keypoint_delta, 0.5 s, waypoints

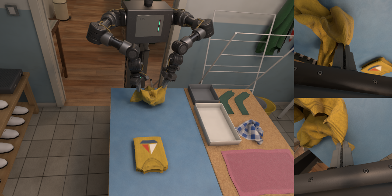R 46 908 1040, 20 98 1, -40 9 -91, 2. L 215 893 1081, -23 96 -17, 52 -3 -85, 2. Base. Camera 1889, 8 68 73, 99 -11 0

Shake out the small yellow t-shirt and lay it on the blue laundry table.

R495426507501502490513496478 L520434490491498504504500499
